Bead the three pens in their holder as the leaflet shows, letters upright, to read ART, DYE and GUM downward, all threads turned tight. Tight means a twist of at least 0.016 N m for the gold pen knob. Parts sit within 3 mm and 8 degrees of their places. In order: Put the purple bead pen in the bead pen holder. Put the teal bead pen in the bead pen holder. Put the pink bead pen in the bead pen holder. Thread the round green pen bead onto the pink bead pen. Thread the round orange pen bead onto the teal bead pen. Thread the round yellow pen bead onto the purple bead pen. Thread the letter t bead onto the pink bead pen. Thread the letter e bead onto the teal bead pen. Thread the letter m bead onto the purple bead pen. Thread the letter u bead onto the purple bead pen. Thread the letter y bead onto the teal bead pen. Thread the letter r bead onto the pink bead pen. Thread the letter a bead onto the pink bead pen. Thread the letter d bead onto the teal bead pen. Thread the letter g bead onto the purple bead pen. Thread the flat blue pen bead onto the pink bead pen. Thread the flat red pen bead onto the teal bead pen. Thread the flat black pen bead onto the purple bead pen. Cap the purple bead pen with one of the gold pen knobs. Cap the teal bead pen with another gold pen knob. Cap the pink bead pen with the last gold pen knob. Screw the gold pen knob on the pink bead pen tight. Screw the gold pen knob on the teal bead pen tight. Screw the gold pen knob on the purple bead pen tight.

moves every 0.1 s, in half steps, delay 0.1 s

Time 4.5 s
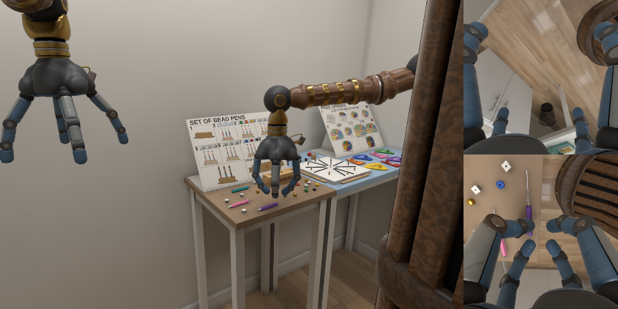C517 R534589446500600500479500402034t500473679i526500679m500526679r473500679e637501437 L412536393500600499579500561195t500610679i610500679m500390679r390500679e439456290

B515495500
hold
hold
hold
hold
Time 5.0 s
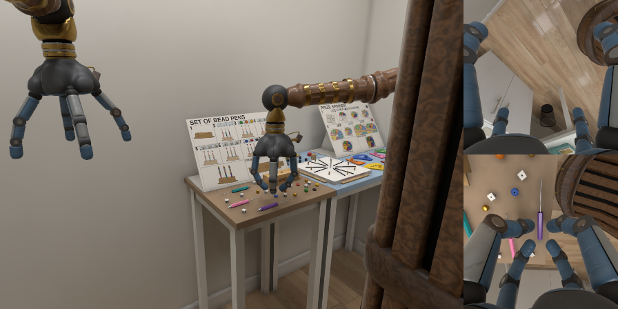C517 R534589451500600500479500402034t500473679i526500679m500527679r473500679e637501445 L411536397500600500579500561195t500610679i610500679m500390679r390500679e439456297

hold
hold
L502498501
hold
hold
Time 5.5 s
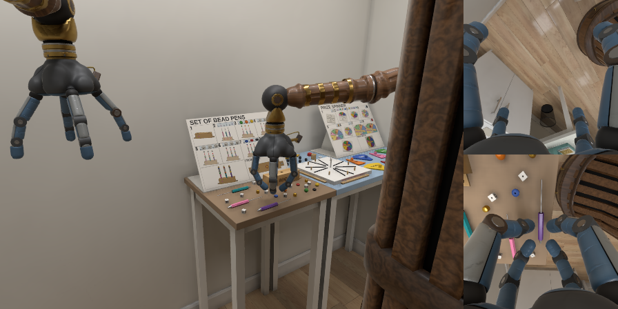C517 R534589451500600500479500402034t500473679i526500679m500526679r473500679e636501445 L411536398500600499579500561195t500610679i610500679m500390679r390500679e439457298

hold
Re496508483
Re496518458
Re495524446
Re492522444
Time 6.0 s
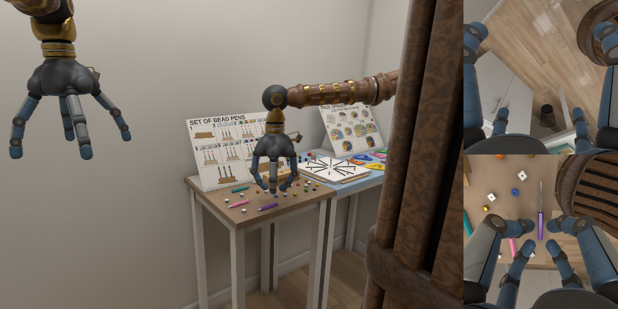C517 R534589451500600500479500402034t500473679i526500679m500527679r473500679e636503441 L411536398500600500579500561195t500610679i610500679m500390679r390500679e439456298

Re489520445
Re486518444
Re484518444
Re482514445
Re483512449
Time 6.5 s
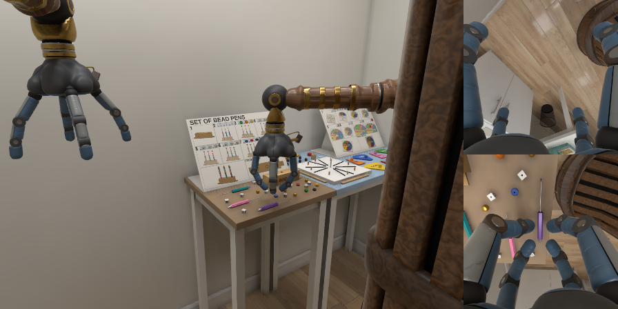C517 R534589451500600500479500402034t500473679i526500679m500527679r473500679e634508426 L411536398500600500579500561195t500610679i610500679m500390679r390500679e439457298

hold
hold
hold
hold
R504518499
R504538499e491502488
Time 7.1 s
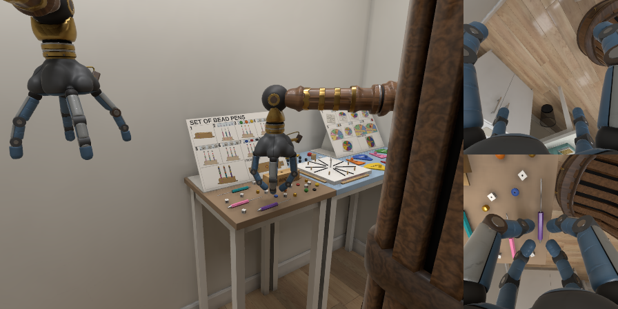C517 R534589451500600500479500402034t500473679i526500679m500527679r473500679e633510419 L411536398500600500579500561195t500610679i610500679m500390679r390500679e439457298

R504546499e488502486
R503544497500502502500e489502488
R503536497
R504526499
R504520499
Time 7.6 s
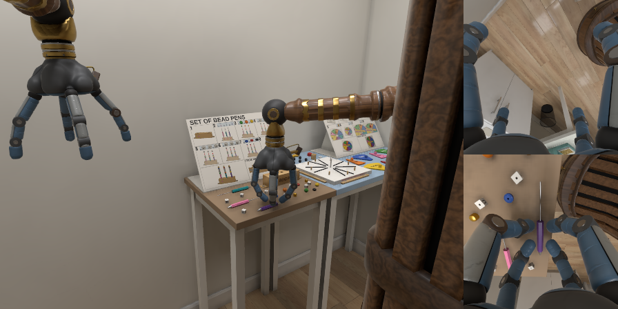C517 R534600451500600500478500402034t500473679i526500679m500527679r473500679e631510417 L411536398500600500579500561195t500610679i610500679m500390679r390500679e439456298

R504516499
R504508499
R504502499
R504502499500500500500
Rt500503500i498500500m500497500r502500500
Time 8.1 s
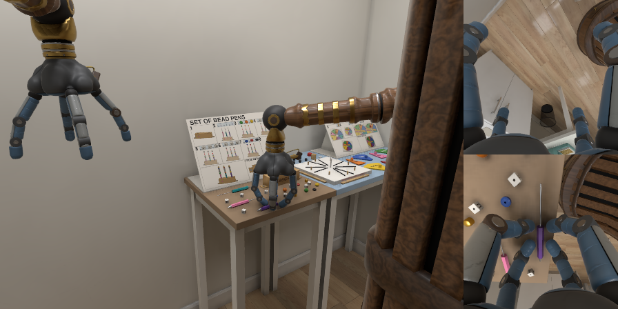C517 R534604451500600500478500402033t500473679i526500679m500527679r473500679e630510416 L411536398500600500579500561195t500610679i610500679m500390679r390500679e439456298

Rt500505500i495500500m500495500r505500500
hold
Rt500505500i495500500m500495500r505500500
Rt500505500i495500500m500495500r505500500
Rt500505500i495500500m500495500r505500500
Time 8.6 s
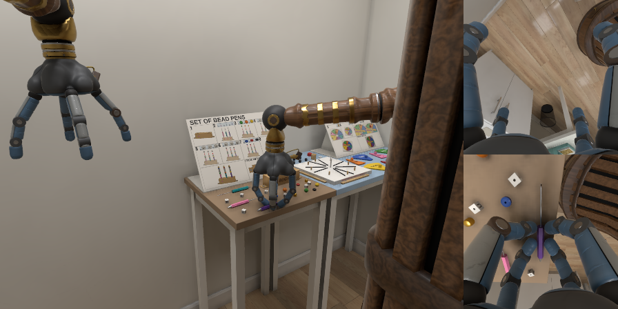C517 R534604451500600500478500402024t500478679i522500679m500522679r478500679e630510416 L411536398500600500579500561195t500610679i610500679m500390679r390500679e439457298

Rt500505500i495500500m500495500r505500500
Rt500500499i499500500m500495500r505500500
Rt500502498i497500498m500497498r503500498
Rt500505497i492500496m500493496r507500496
Ri492500496
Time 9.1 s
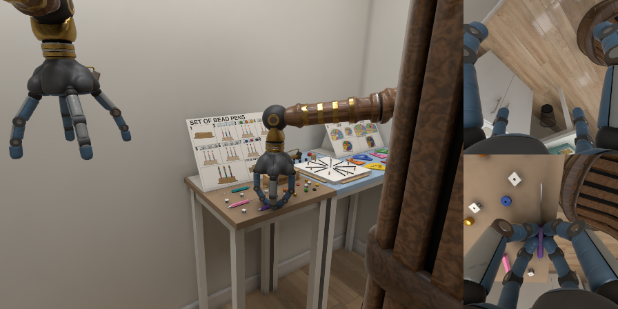C517 R534604451500600500478500402015t500482678i518500679m500517679r483499679e630510416 L411536398500600500579500561195t500610679i610500679m500390679r390500679e439457298

Ri494499497r506501497
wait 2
R503474497i495498497r505502497
R505448503504498499500
R516436523520488497500i496498498m498496498
R529438544538476495500
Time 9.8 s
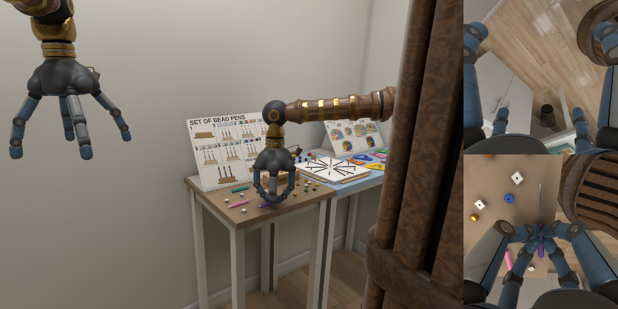C517 R534599452500600501478501402010t500485677i515501677m501515678r485499677e632510418 L411536398500600500579500561195t500610679i610500679m500390679r390500679e439457298

R540442560553466491500e551478574
R544446570562462485500e544472578
R545452573567462479500e527470578
R543458576568462475500e514468573
R544464578569466471500e499472564
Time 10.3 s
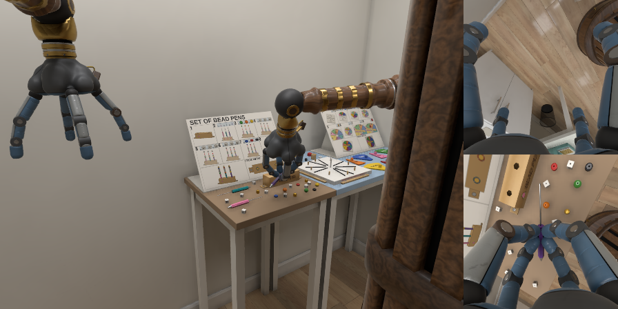C517 R544583470502587550510549414010t500485677i515501677m501515677r485499677e645503438 L411536398500600500579500561195t500610679i610500679m500390679r390500679e439457298

R544468578568470467500e485474557
R544476580569474462500e470480546
R547482581568480459500i496497498m497496497e459486533
R544486580568486459500e457500509
R541490576566490459500e466518471
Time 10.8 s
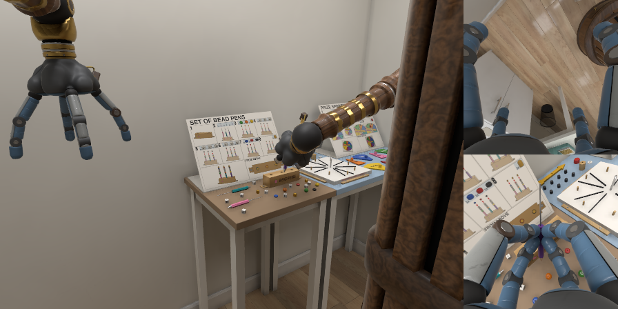C517 R555574493504539592551579465010t500485677i515501677m501515677r485499677e641496453 L411536398500600500579500561195t500610679i610500679m500390679r390500679e439457298

R532508556550494467500e473528449
R522524532530496480500e469524456
R513520511514498490500e475512475
hold
hold
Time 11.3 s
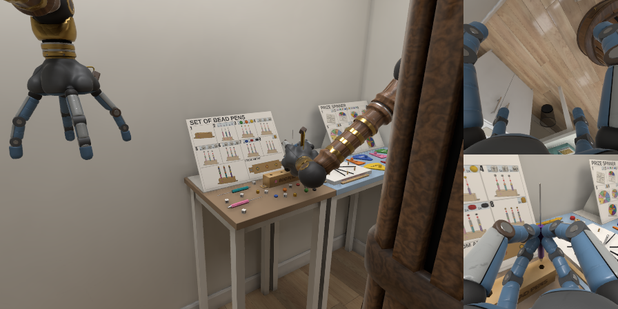C517 R562575507503499600571571498010t500485677i515500677m501515677r485499677e633501445 L411536398500600500579500561195t500610679i610500679m500390679r390500679e439456298

Ri496496498m496496498r503503498
hold
hold
hold
R504516499500500502500
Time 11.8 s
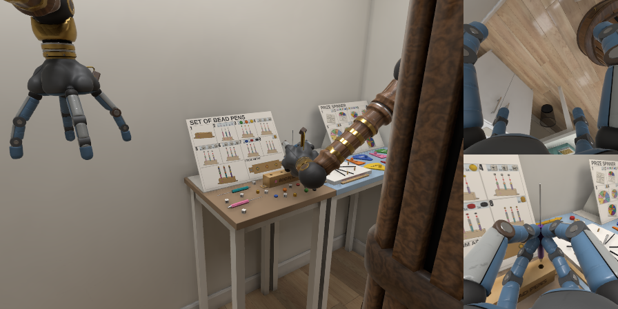C517 R562575507503500600571570498010t500485677i515500677m501515677r485499677e633501445 L411536398500600500579500561195t500610679i610500679m500390679r390500679e439456298

R504532499503500503500
R503530497503500503500
R503520497
R504514499
R504514499
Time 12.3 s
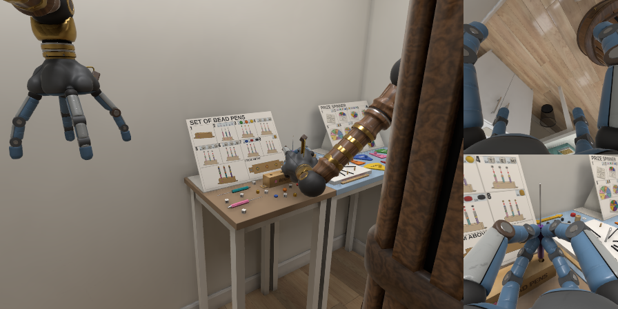C517 R562581507503498600570572499010t500485677i515500677m500515677r485499677e628503440 L411536398500600500579500561195t500610679i610500679m500390679r390500679e439456298

R504514499500500500500
R502512500t501503498m496496498
R501508498
hold
hold
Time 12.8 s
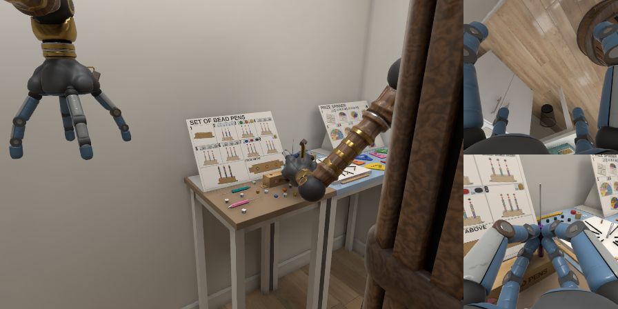C517 R563585507503498600570572499010t500485677i515500677m500515677r485499677e624504438 L411536398500600500579500561195t500610679i610500679m500390679r390500679e439456298

R502498500
Rt500502499i497497499m497497499r503503499
Rt500501500i499499500m499499500r501501500
Rt500499500i501500500m500501500r499500500
Rt500499500i502500500m500502500r498500500
Rt500498500i502500500m500503500r497500500
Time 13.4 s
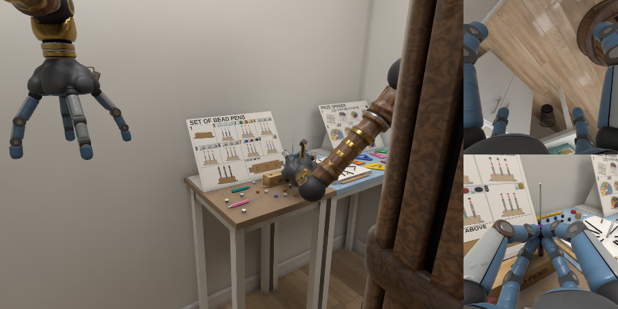C517 R562585507503498600570572499011t500485677i515501678m501515678r485499677e625504438 L411536398500600500579500561195t500610679i610500679m500390679r390500679e439456298

Rt500497500i503500500m500503500r497500500
Rt500497500i503500500m500503500
Rr497500500
hold
Rr497500501
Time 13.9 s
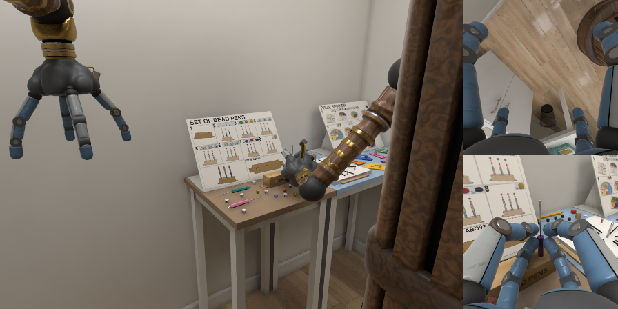C517 R562585507503498600570572499018t500481677i519501678m501519677r483499677e625504438 L411536398500600500579500561195t500610679i610500679m500390679r390500679e439456298

R501496496
R501486479500502502500r496500501
R497478462499504511500t500497500i503500500m500503500r496500501
R483478465492512535500t500494501i506499501m499506501r494501501
R470482479486522561500t500493501i507499501m499506501
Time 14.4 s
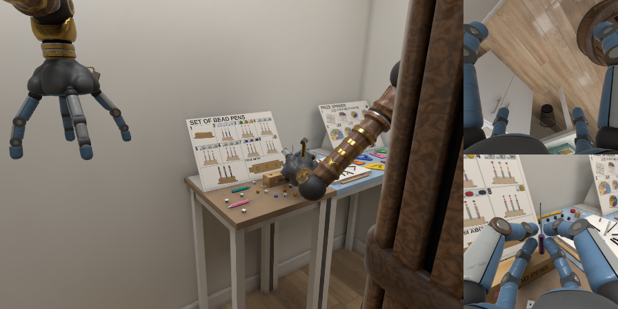C517 R562583503504500600567574498019t500481677i520501678m501520677r479499677e627504438 L411536398500600500579500561195t500610679i610500679m500390679r390500679e439457298

R464486486483526572500t500495501
R460488487483528574500m500503501r498500501
R460490487485530574500
R462492487487532573500
R462492489491536570500
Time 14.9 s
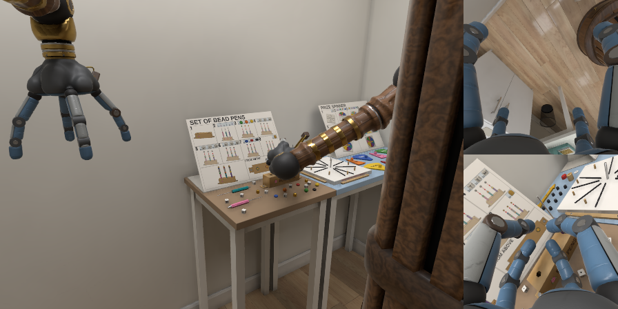C517 R552580498522524595505597475033t500474678i526500679m500526679r474500679e624507430 L411536398500600500579500561195t500610679i610500679m500390679r390500679e439456298

R462494487492538568500e462500489
R460494487492540568500e461494510
R459494492494544567500e461490516
R460496489493548564500e457488517
R460498487494550561500
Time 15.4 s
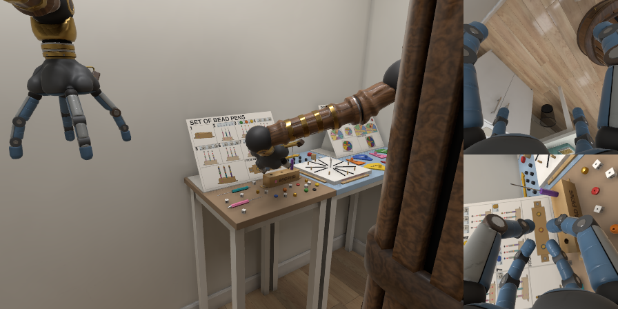C517 R541580495532549581436574480033t500474678i526500679m500527679r474500679e615506428 L411536398500600500579500561195t500610679i610500679m500390679r390500679e439457298

R460498489496552561500
R460498487496554561500
R460500487493556557500
R463502491493558555500
R463504491494560553500
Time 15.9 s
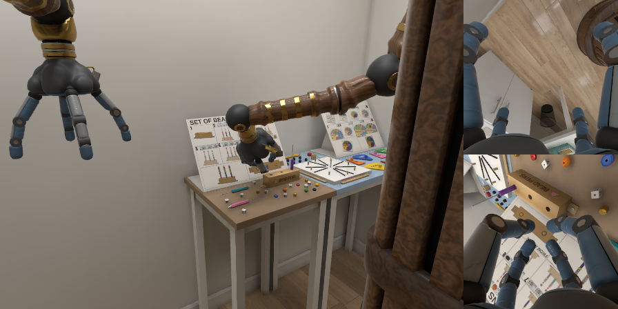C517 R529581491534572561406527521033t500474678i526500679m500527679r474500679e605503431 L411536398500600500579500561195t500610679i610500679m500390679r390500679e439456298

R462506489494562551500
R462506489492564549500
R463506491489566546500
R465508490488566542500
R467510490487568540500
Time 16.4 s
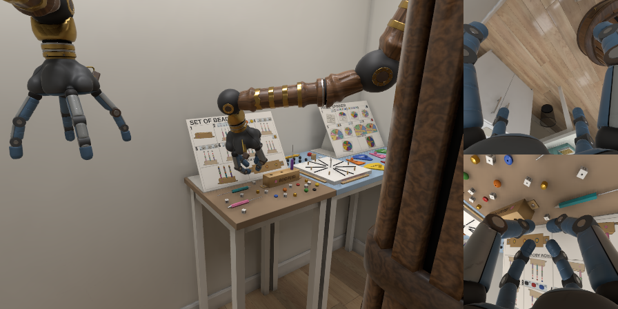C517 R517583487526589536432490573033t500474678i526500679m500527679r474500679e598501433 L411536398500600500579500561195t500610679i610500679m500390679r390500679e439456298

R467510492484570537500
R467510492481572533500
R467512492481572531500
R469516491482568529500
R478524493485552522500
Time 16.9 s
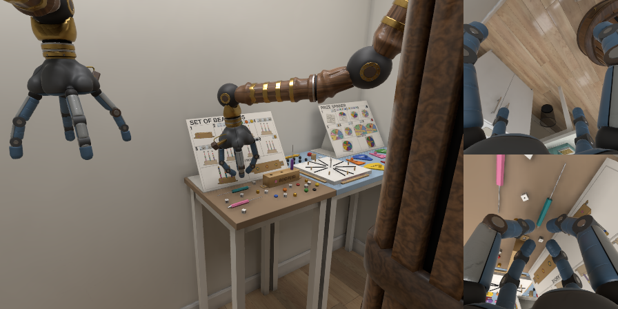C517 R507587484510599509498491600033t500474678i526500679m500527679r474500679e593499434 L411536398500600500579500561195t500610679i610500679m500390679r390500679e439456298

R490532494489532513500
R500522498496514507500
R502506500
hold
hold
